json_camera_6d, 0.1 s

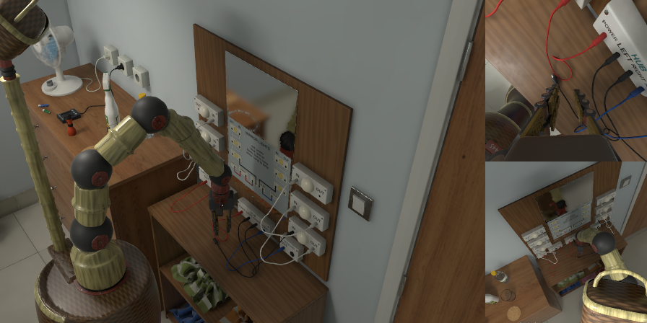R -78 257 2012, 0 77 64, 100 -1 1, 30. Base. Camera 1513, 0 -80 -60
{"arm": {"position": [-0.078, 0.257, 2.012], "rotation": [-0.011, -0.642, 0.767, 1.000, -0.009, 0.007], "gripper": 0.030}, "base": [0.000, 0.000, 0.000]}

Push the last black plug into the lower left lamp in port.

{"arm": {"position": [-0.088, 0.272, 2.014], "rotation": [-0.286, -0.616, 0.734, 0.958, -0.168, 0.232], "gripper": 0.030}, "base": [0.000, 0.000, 0.000]}
